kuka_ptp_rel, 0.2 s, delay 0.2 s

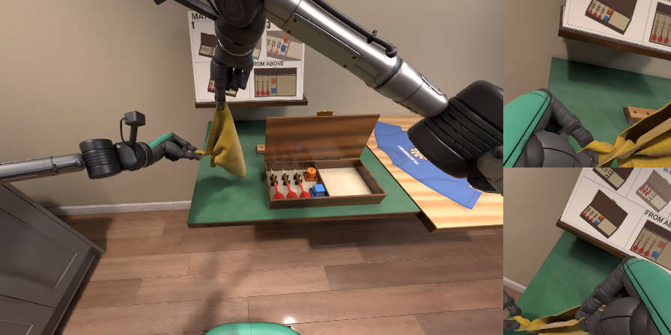R joints 95 17 -66 95 58 -91 74, 520 70 335, 1 24 -97, 100 3 1, 0, tips 8 45 124, 17 51 126, 6 45 63, -10 43 56, -22 42 51. L joints 113 71 -126 118 35 -17 122, 532 155 174, 20 -76 -62, -97 -25 0, 0, tips 12 -41 124, 18 -50 125, 7 -45 63, -10 -43 56, -22 -42 51. Torso joints 274. Base. Head 0 39. Camera 127 0 512, 72 -1 -69, -1 -100 0

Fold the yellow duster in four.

L: PTP_REL {A1 0.05, A2 0.01, A3 -0.01, A4 0.05, A5 0.05, A6 -0.04, A7 -0.03}
L: GRIP(0.1)
